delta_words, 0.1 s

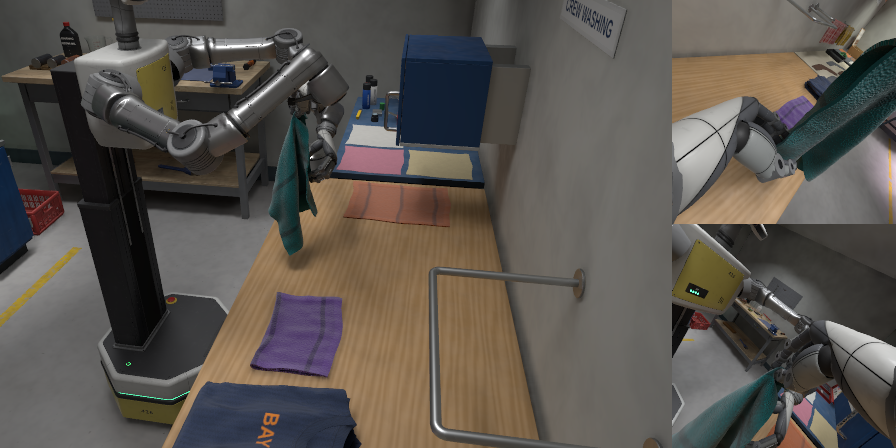R -98 466 1391, -18 87 47, -31 -50 81, 0, tips 18 48 133, 30 61 136, 6 61 136, -11 53 131. L -86 669 1446, -69 55 -48, -69 -29 66, 29, tips 15 -28 134, 25 -72 135, 6 -73 135, -12 -72 131. Base. Camera 1749, 0 51 86, 100 -1 0

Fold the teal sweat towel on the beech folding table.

R right 0 tipaway 0t503526487i492481492m500488494r500501500 L close 6t501497500i500504500m500504500r500505500 B500500500
